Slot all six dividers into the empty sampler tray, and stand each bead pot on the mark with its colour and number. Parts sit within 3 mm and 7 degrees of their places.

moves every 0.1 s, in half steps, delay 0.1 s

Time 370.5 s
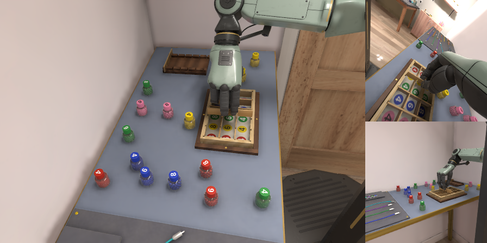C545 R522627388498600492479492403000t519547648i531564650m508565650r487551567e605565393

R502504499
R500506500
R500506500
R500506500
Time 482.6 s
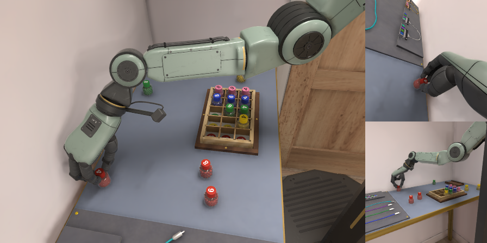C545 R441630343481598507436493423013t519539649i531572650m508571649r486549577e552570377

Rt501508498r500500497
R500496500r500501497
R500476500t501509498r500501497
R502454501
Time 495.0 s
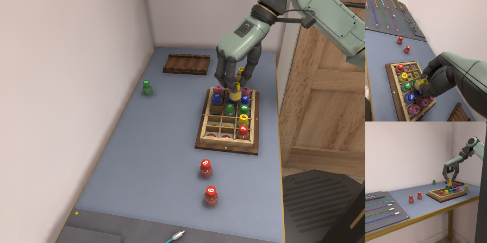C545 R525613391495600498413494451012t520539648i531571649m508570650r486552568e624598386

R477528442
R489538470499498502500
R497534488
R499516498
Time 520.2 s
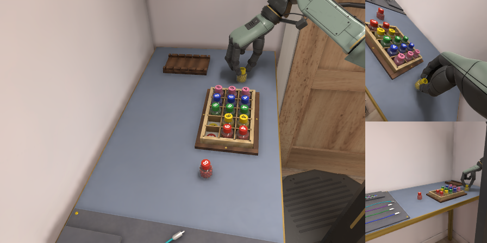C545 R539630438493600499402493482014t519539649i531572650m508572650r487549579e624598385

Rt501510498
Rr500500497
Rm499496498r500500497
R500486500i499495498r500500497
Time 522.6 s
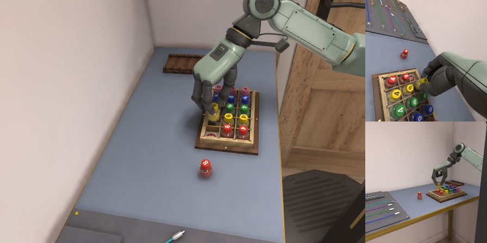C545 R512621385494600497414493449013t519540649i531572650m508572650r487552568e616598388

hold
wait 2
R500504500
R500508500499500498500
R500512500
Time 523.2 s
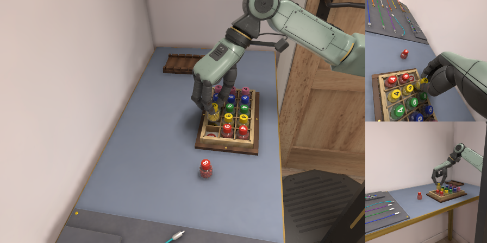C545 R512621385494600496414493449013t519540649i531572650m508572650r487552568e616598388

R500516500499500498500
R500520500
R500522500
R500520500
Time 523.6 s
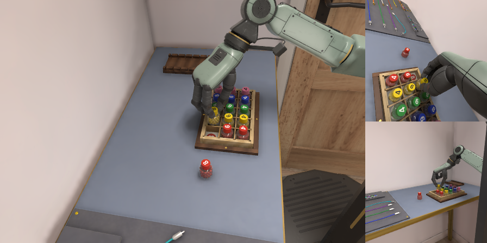C545 R512625385496600496414494449013t519540649i531572650m508572650r487552568e617598388

R500516500
R500510500
R500506500
hold
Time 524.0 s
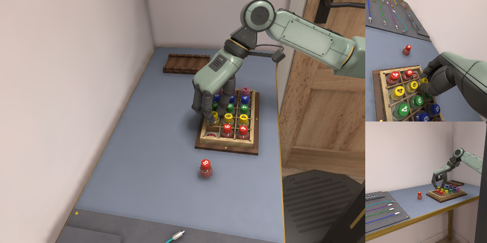C545 R512629385496600496414494449013t519540649i531572650m508572650r487552568e618598388

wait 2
Rt501506498i499497499m500498499
Rt500501500i500499500m500499500
Rt500499500i500501500m500501500
hold
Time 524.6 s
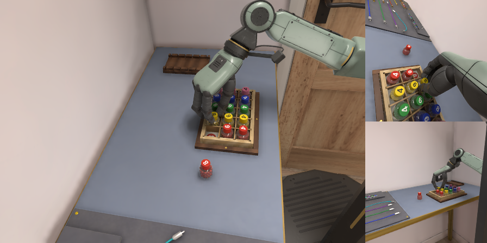C545 R512629385496600496414494449015t519539649i531573650m508573650r487552568e618598388

Rt500499500i500501500m500501500
Ri500501500m500502500
Rt500495500i500505500m500506500r500500501
Rt501495500i500505500r500498505
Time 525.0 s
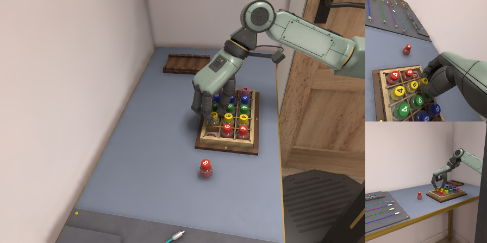C545 R512629385496600496414494449019t518537649i531575650m508575650r487552568e618598388

Rm500503500r500497508
Rt501499500i500501500r500497508
R499488498r500499506
R500464492r500500504
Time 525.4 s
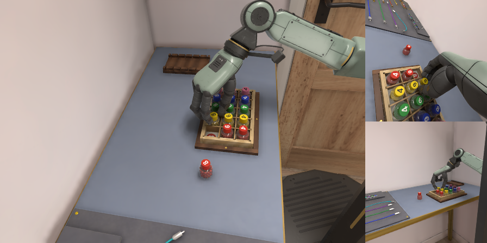C545 R512627385496600496414494449026t519534649i531579650m508579650r487548578e618598388

R493456471
R484468438
R478484413500500500500
R474494399501500502500
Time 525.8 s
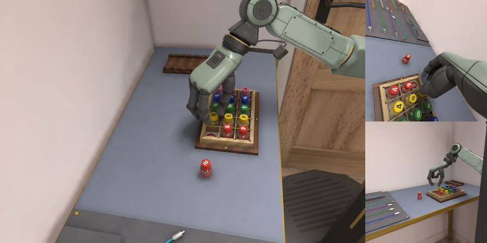C545 R509621372496600496414494449026t519534649i531579650m508579650r487549579e614598388

R474498399
R479500406499500502500
R482508426
R488520451
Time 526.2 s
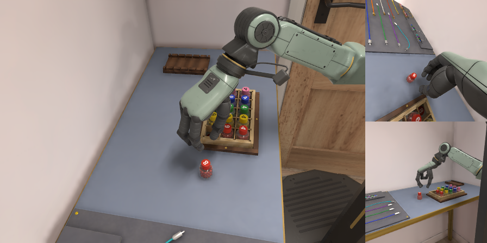C545 R503622351495600497414494449026t519534649i531579650m508579650r487549579e610597385

R495522474
R497510490
hold
hold
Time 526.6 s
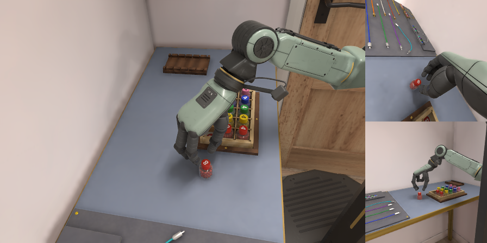C545 R503624349494600496414493449026t519534649i531579650m508579650r487549579e609597385

hold
hold
R506512492
R508524485
R507530488
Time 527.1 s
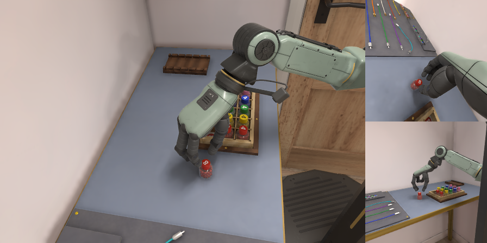C545 R504627347494600496414493449026t519534649i531579650m508579650r487549579e611597385

R505528494
R501516498
R500504500
hold
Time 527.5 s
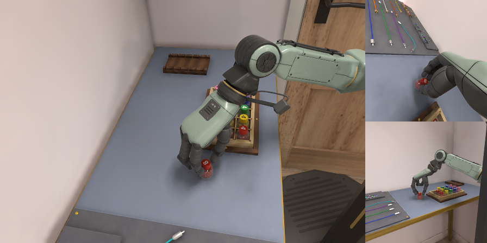C545 R504630346494600496414493449026t519534649i531579650m508579650r487549579e612597385

hold
Rt500502500i500497500m500498500
Rt500506500i500494500m500495500
Ri500494500m500495500
Rt500505500i500493500m500495500
Rt500500499m500495500
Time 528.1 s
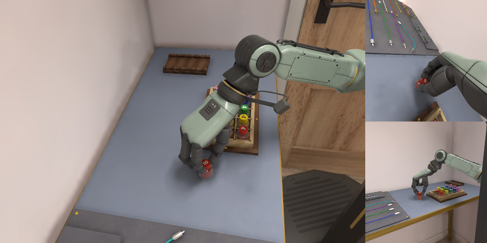C545 R504630346494600496414493449016t519538649i531573651m508573650r487549579e612597385

Ri499499499m500495500
Ri499500499m500495500
Ri500497499m500500499
Rt501506499i500494499m500499499
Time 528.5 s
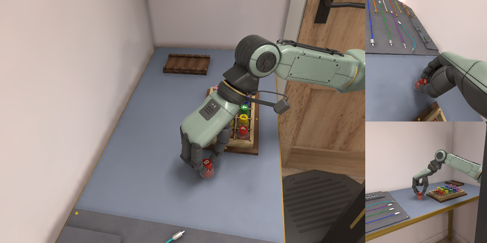C545 R504630346494600496414493449015t519536648i531572650m508569650r487549579e612597385

Rt501510498i499493498m500498498r500500496
Ri499495499m500497499
hold
R500496500t501508498r500500497
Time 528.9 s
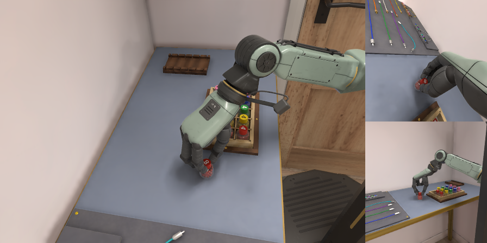C545 R504630346494600496414493449013t519538648i531571651m508570650r487549576e612597385

R500480500i499494498r500500497
R500460500r500500497
R502440508r500501497
R504432520
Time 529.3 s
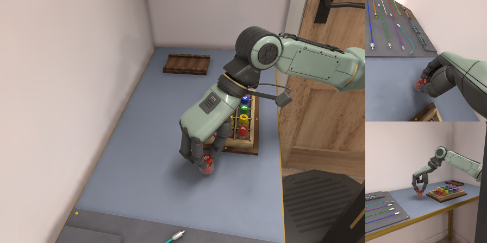C545 R505620348494600496414493450013t519538648i531570650m508570650r487549571e610597384

R509444545t501509498m500496498r500501497
R515462571r500501497
R517480587t502511497i498494498
R518498589t502512497m499496498r500501498
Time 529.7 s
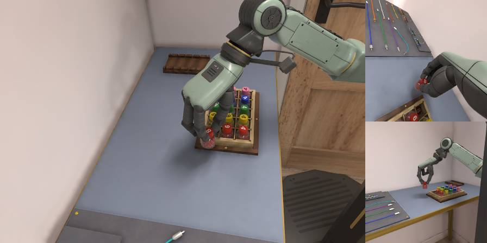C545 R507613361494600496414493449013t519538648i531570650m508569649r487551568e611597386

R515516579
R512526561i499493498
R506534536
R502534514
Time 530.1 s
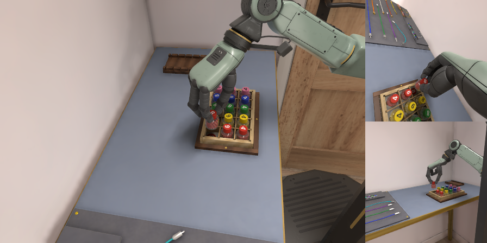C545 R510618375494600496414493449012t519538648i531570650m507569649r487551567e615598388

R501522504
hold
hold
hold
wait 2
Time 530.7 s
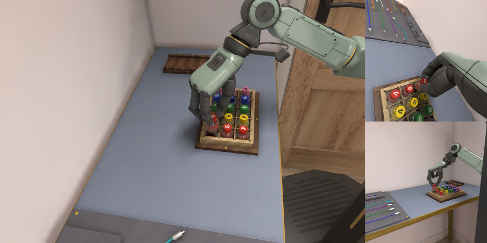C545 R510621375494600496414493449012t519538648i531570650m507569649r487551567e616598388

hold
R498504501498500499500
R498508501496500499500
R498512501
R500516500
R499520498
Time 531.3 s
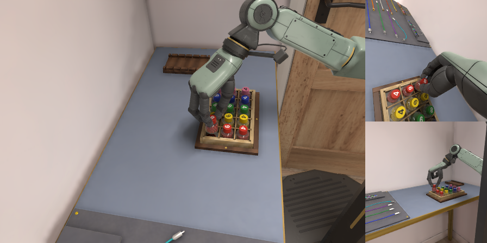C545 R510623375495600494414493450012t519538648i531570650m507569649r487551567e616598388

R500522500
R500520500
R500516500
R500510500
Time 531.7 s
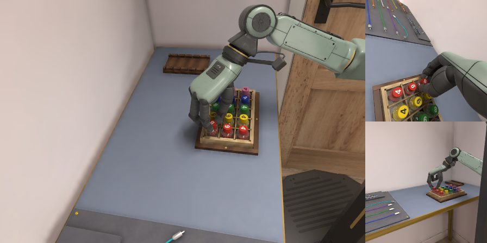C545 R510628375495600494414493450012t519538648i531570650m507569649r487551567e618598387

R500504500
R500502500
hold
hold
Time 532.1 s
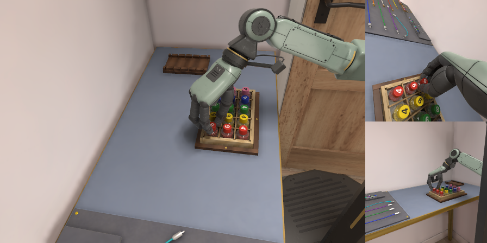C545 R510629375495600494414493450012t519538648i531570650m507569649r487551567e618598387

hold
Rt501506499i499496499m500498500
Rt500501500i500499500m500499500
Rt500499500i500501500m500501500
hold
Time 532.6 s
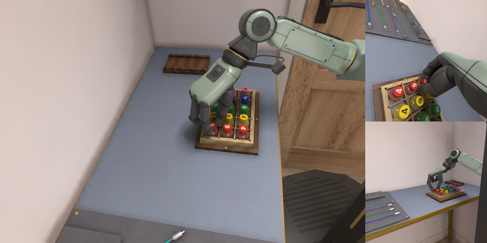C545 R510629375495600494414493450015t519536649i531571651m508570650r487551567e618598387

Rt500499500i500501500m500501500
Ri500501500m500502500
Rt500495500i500506500m500506500r500500501
Rt501495500i499508499m500507500r500498506
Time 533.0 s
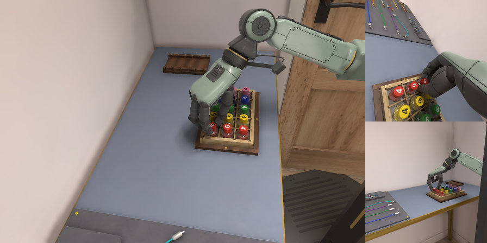C545 R510629375495600494414493450019t518535649i531573651m508573650r487551567e618598387

Rt501497500i499506499
Rt501500500r500499506
R500488500t500502500r500499507
R500468500m501501500
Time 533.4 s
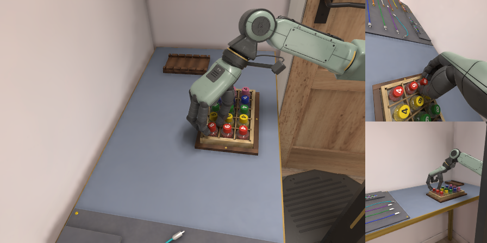C545 R510627375494600494414492450026t519533649i530579650m508578650r487549577e618598387

R501448502499500498500i500499500
R502432508r500500502
R507430525
R517436549
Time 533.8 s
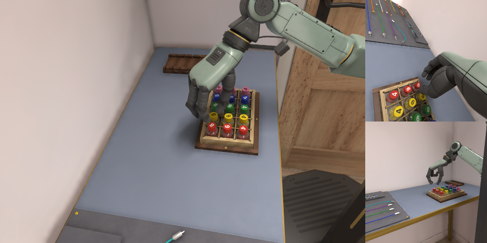C545 R510614377495600494414493450026t519534649i530578650m509579650r487548580e613598388

R525448570
R527464584
R528476590
R530480589
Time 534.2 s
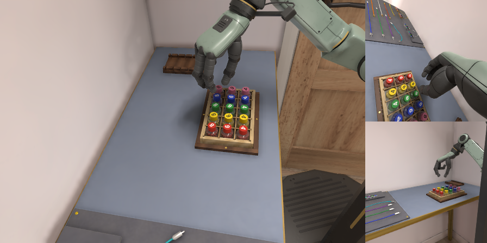C545 R516605395495600494414492450026t519534649i530578650m509579650r487548580e610597392

R529482585
R525482576
R521486563
R517490549
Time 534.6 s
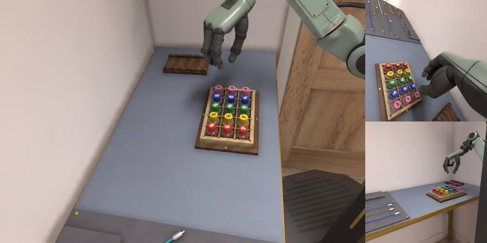C545 R522601413495600494414492450026t519534649i530578650m509579650r487548580e607596397

R510494533
hold
R501500502
R500500500500500500500
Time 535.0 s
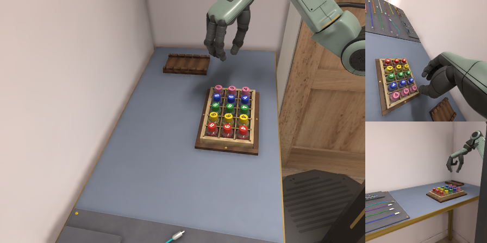C545 R523600415495600494414493450026t519534649i530578650m509579650r487548580e606596399

hold
hold
hold
hold
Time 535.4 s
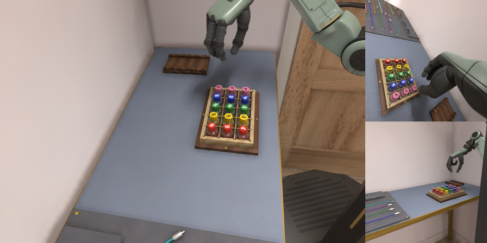C545 R523600416495600494414493450026t519534649i530578650m509579650r487548580e606596399

hold
hold
hold
hold
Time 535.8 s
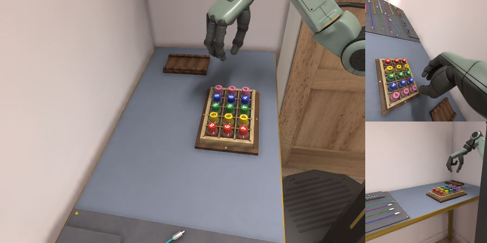C545 R523600415495600494414493450026t519534649i530578650m509579650r487548580e606596399

done
